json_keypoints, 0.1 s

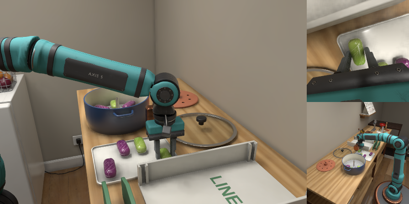R 593 -345 888, 0 0 -100, -95 30 0, 38. Camera 192 -942 1381, 48 79 -39, 85 -53 -2
{"arm": {"points": [593.0, -344.3, 1008.5, 620.3, -353.4, 888.5, 565.3, -336.0, 888.5]}}

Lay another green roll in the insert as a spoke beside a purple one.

{"arm": {"points": [593.7, -343.9, 1005.8, 620.3, -352.7, 885.8, 566.7, -335.8, 885.8]}}
